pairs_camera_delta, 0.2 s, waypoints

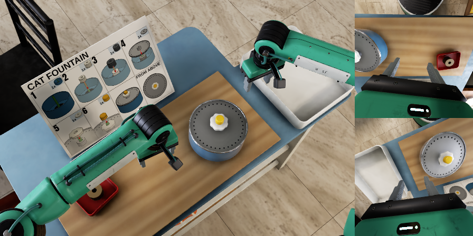R 233 -102 1180, 0 44 90, -90 40 -19, 56. L -57 106 1118, 0 44 90, -90 40 -19, 77. Base. Camera 2045, 0 -43 -90

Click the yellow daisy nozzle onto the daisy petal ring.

R: position x=+6 y=-5 z=+3 rotation rx=+0.3 ry=-0.1 rz=-0.8 | L: position x=-1 y=+1 z=+0 rotation rx=+0.6 ry=-0.1 rz=-0.1 | base forward=+0 left=+0 turn_left=+0.0
